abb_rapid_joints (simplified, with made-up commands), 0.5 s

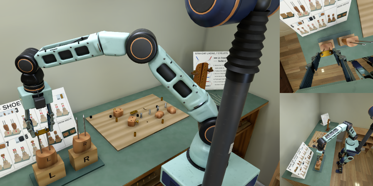R joints -44 39 8 67 -11 70 53, 461 450 279, 11 1 -99, 0 -100 -1, 52. Torso joints 438. Base. Camera -309 594 811, 69 -55 -47, -61 -79 3
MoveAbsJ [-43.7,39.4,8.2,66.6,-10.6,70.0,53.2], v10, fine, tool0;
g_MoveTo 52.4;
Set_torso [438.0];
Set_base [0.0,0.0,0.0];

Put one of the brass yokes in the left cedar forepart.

MoveAbsJ [-40.6,44.7,10.1,60.4,-6.6,75.2,49.2], v50, fine, tool0;
g_MoveTo 42.8;
